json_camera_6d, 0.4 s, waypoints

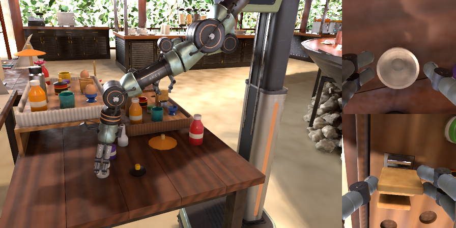R -36 -120 1323, -3 93 37, -85 16 -49, 48, tips 0 -33 145, 12 29 146, -12 35 146. L -220 156 817, -24 91 33, -11 -37 92, 60, tips 0 39 145, 12 -38 147, -12 -38 147. Base. Camera 1259, 3 -93 -37
{"right": {"position": [-0.036, -0.120, 1.323], "rotation": [0.520, 0.328, -0.789, -0.854, 0.165, -0.494], "gripper": 0.048, "thumb": [0.000, -0.033, 0.145], "index": [0.012, 0.029, 0.146], "middle": [-0.012, 0.035, 0.146]}, "left": {"position": [-0.220, 0.156, 0.817], "rotation": [-0.965, -0.181, -0.189, -0.112, -0.368, 0.923], "gripper": 0.060, "thumb": [0.000, 0.039, 0.145], "index": [0.012, -0.038, 0.147], "middle": [-0.012, -0.038, 0.147]}, "base": [0.000, 0.000, 0.000]}

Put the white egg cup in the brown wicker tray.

{"right": {"position": [-0.033, -0.115, 1.323], "rotation": [0.527, 0.329, -0.783, -0.849, 0.161, -0.504], "gripper": 0.033, "thumb": [0.000, -0.028, 0.144], "index": [0.012, 0.029, 0.146], "middle": [-0.012, 0.029, 0.146]}, "left": {"position": [-0.220, 0.157, 0.817], "rotation": [-0.965, -0.180, -0.189, -0.112, -0.367, 0.923], "gripper": 0.028, "thumb": [0.000, 0.028, 0.145], "index": [0.012, -0.028, 0.146], "middle": [-0.012, -0.028, 0.146]}, "base": [0.000, 0.000, 0.000]}
